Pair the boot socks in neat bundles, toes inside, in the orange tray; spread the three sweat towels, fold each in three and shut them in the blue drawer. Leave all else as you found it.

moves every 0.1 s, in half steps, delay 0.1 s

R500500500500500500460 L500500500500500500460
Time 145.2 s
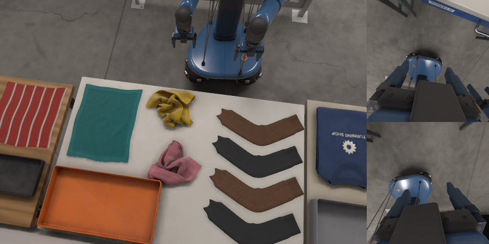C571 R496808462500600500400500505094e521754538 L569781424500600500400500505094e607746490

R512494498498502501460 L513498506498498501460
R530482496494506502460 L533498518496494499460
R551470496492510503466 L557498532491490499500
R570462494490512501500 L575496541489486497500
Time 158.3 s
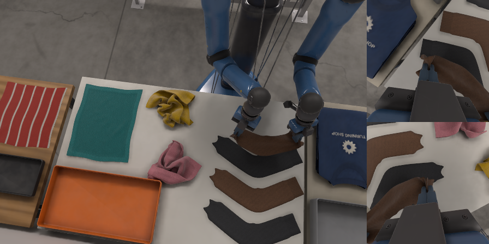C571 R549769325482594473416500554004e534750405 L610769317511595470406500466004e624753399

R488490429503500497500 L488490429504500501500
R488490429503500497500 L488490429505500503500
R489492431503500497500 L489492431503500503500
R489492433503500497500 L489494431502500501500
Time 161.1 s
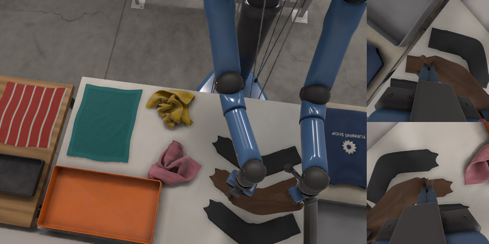C571 R540771266486597479416500555004e535714358 L600771257509597476406500466004e613723349

R498544484 L496546484
R500550494 L499552494
R500552500 L500552500
R502550510501500498500 L500550510502500501500
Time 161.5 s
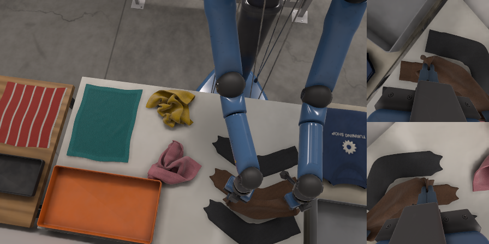C571 R539781264486597479416500555004e535709355 L600781256509597476406500466004e613721348

R503548520503500497500 L503548520505500503500
R503546530503500497500 L505544530505500503500
R507542535505500497500 L505540536505500503500
R508534541507500496500 L507536544507500502500
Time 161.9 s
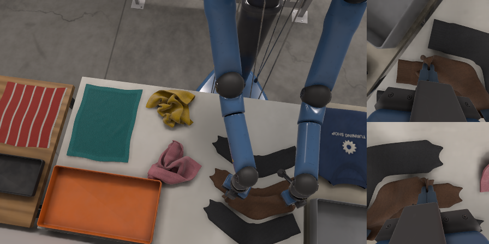C571 R540791270488598482416500555004e535714357 L600791262507598480406500466004e614725351

R507528546507500494500 L507530546509500502500
R505522538507500496500 L507522535509500502500
R504514526505500497500 L504514524507500502500
R503506514 L501508512
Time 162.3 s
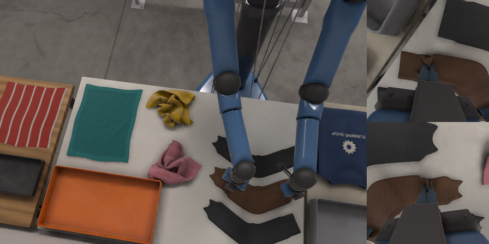C571 R542796279491599487416500555004e534721363 L602797270505599486406500466004e616730356

L501502504
R500500500
hold
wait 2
R500488500 L500486500498500499500
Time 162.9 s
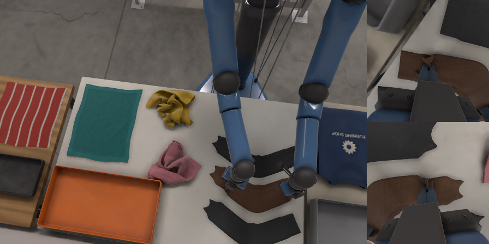C571 R542797279491599487416500555004e534722364 L602797270505599486406500466004e616731356

R500472500499500502500 L502472500496500499500
R502458500495500503500 L502458501496500499500
R502448501493500504500 L503448503493500498500
R504446507495500505500 L502446508493500498500
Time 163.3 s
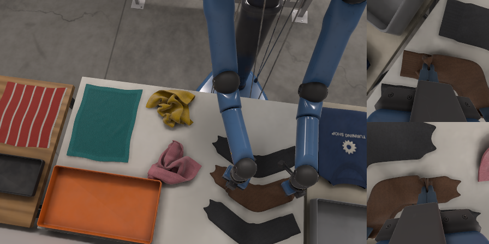C571 R542788278489598483416500555004e534726367 L602788270506598481406500466004e616733359

R503458514497500503500 L503458514495500497500
R501496514500500500500 L503496514500500500500
R501536514505500497500 L501536512507500502500
R501554506505500497500 L501554506509500502500
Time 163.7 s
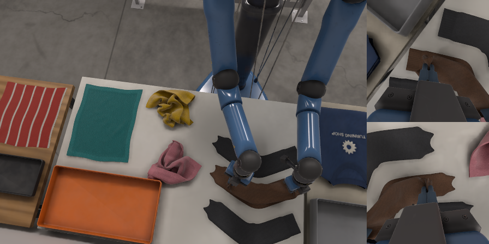C571 R543785281489598483416500555004e535728370 L603785273507598481406500466004e617735361

R500554500505500497500 L500554500
R500542500 L500542500502500501500
R500526502501500498500 L500526502503500503500
R499512502 L500512502502500501500
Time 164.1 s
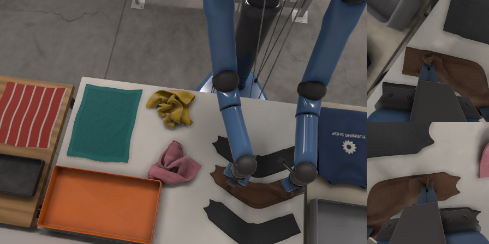C571 R543796282491599487416500555004e534726368 L603796273505599485406500466004e617734360

hold
hold
hold
hold
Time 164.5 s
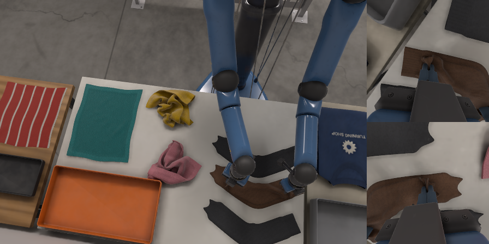C571 R543797282491599486416500555004e534726368 L603797273505599486406500466004e617734360

R500498500502500500540 L502500501500500500540
R493498506502500500540 L509500504500500500540
R484500510500500500540 L516500506500500500540
R481502513500500500540 L520500507500500500540
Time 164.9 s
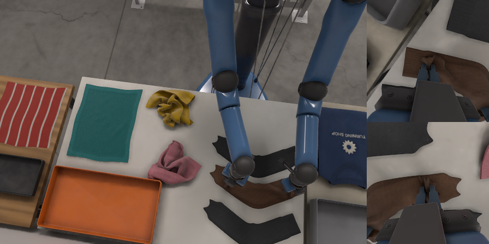C571 R541797283492599487416500555026e533728369 L605797274505599486406500466023e618735360

R483500515500500500537 L521500509500500500540
R483500513 L521500509500500500526
R483502513 L520500507
R490500509 L514500505
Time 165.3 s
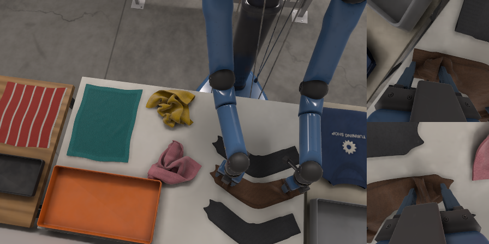C571 R537797286492599487416500555063e531731372 L610797276505599486406500466064e620737363

R497500503
L500500500
hold
hold
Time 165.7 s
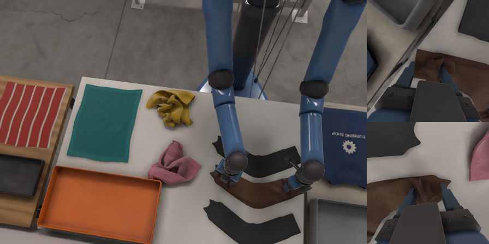C571 R536797286492599487416500555063e531731372 L610797276505599486406500466064e620737363

hold
R502470500500500500464 L498470500500500500463
R505446497 L494446500
R516458490 L480458495
R525486485 L471486491
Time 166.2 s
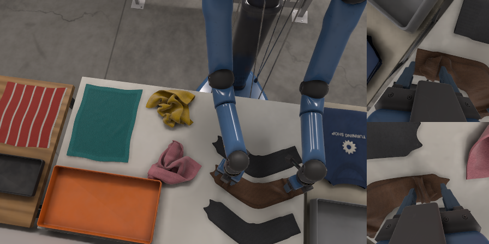C571 R537790285492599487416500555061e532731372 L609790275505599485406500466059e619736362

R517510487 L479510491
R505526495 L493526496
R500530500 L500532500
R500526500 L500528500
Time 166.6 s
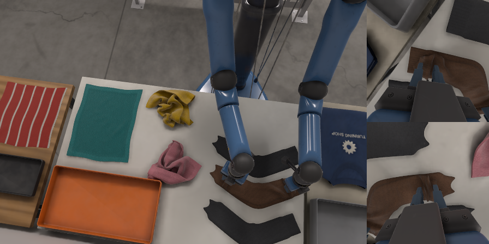C571 R540794283492599487416500555027e533728369 L605794274505599486406500466027e618735361

R500520502 L500520502
R500516502 L500514502
L500508500
R500502500
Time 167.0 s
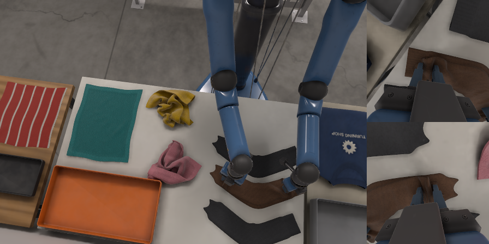C571 R540798283492599487416500555027e533728369 L605798274505599486406500466027e618735361

hold
hold
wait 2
R493500506500500500536 L509500504500500500537
R486500510 L516500508
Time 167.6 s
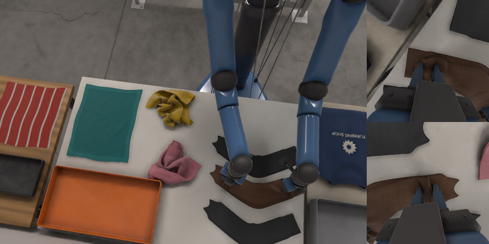C571 R539798284492599487416500555028e533729370 L606798274505599486406500466027e618735361

R483500513 L521500509
R484500510 L520500505
R489500507 L511500503
hold
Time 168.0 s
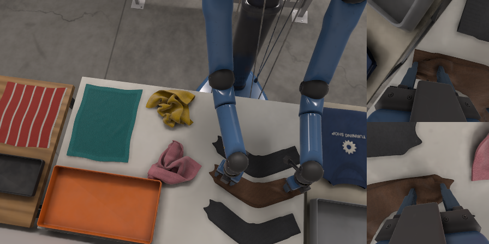C571 R537798286492599487416500555063e531731372 L610798276505599486406500466064e620737363

R500500500
L500500500
hold
hold
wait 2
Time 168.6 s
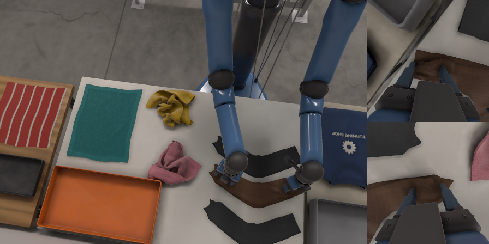C571 R537798286492599487416500555063e531731372 L610798276505599486406500466064e620737363

R500498500e500514502 L500498500e500514502
Re500524502 Le500522502
Re500528502 Le500526502
Re500528502 Le500526500
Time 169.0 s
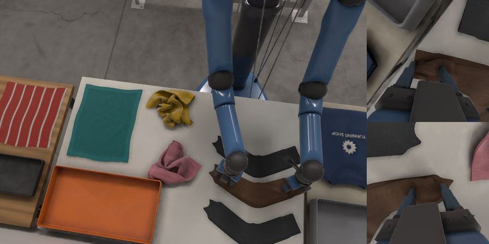C571 R537797286492599487416500555063e531735373 L610798276505599486406500466064e620741363

Re500532500 Le500530500
Re500534500 Le500534498
Re500536498 Le499536496
Re501538498 Le499536496
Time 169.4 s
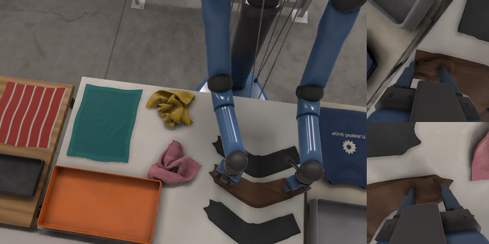C571 R537798286492599487416500555063e531743373 L610797276505599485406500466064e620748363

Re501538496 Le499536494
Re501536496 Le499536494
Re501536496 Le499534494
Re500534494 Le498534492
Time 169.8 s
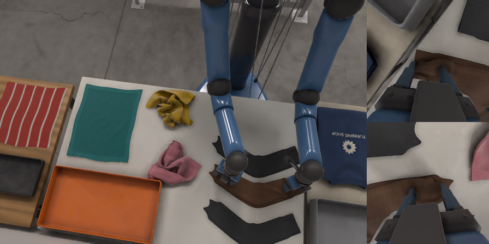C571 R537797286492599487416500555063e531751372 L610797276505599486406500466064e620756361

Re500534494 Le498534492
Re500530494 Le498530492
Re500524494 Le499524494
R500500500e501520496 L500500500e499520494
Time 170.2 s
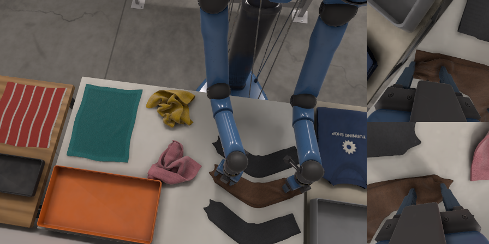C571 R537797286492599487416500555063e531758370 L610797276505599486406500466064e620763359

R500502500e501518496 Le499518496
Re501514498
L500502500
L500502500
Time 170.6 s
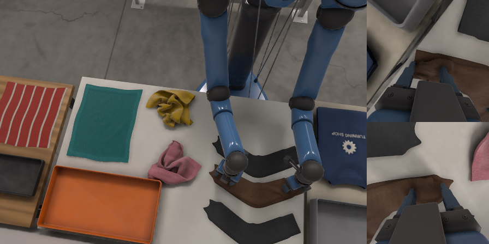C571 R537797286492599487416500555063e531761370 L610798276505599486406500466064e619766358

hold
hold
R500504500
R500508500
hold
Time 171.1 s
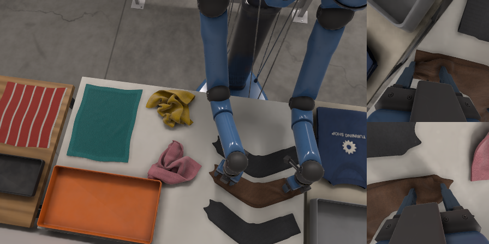C571 R537798286492599487416500555063e531761370 L610798276505599486406500466064e619765359

hold
hold
R503504497500500500494
R507504496 L500500500
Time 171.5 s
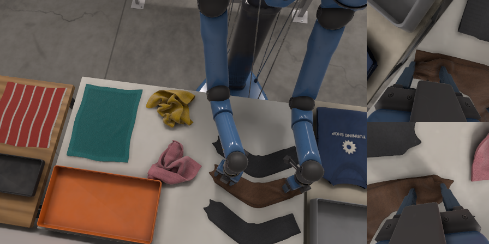C571 R537798285492599487416500555063e531761369 L610798276505599486406500466064e619765359

R509504496
R509504494
R509504494500500500494
R509504494
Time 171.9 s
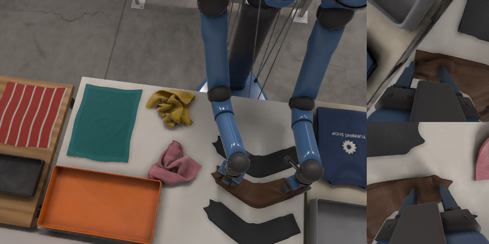C571 R539798284492599487416500555051e532760368 L610798276505599486406500466064e619765359

R509504494500498500494
R509504494
R509504496500500500494
R511504495
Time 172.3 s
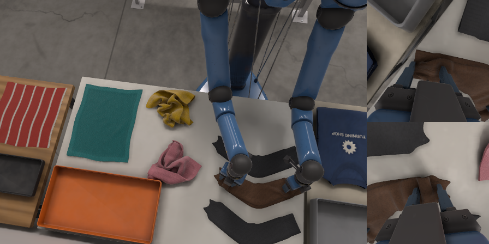C571 R541798283492599487416500554039e533759367 L610798276505599486406500466064e619765359

R511504493500500502494
R509504494
R505504497500500500494
hold
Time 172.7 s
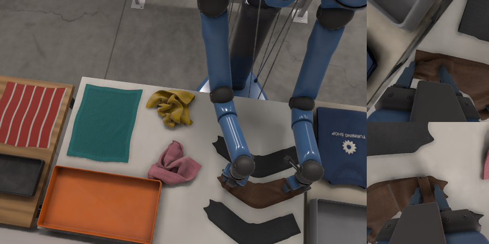C571 R543798282491599487416500554028e534757366 L610798276505599486406500466064e619765359

R500504500500500500494
hold
R500504500500500500494
hold
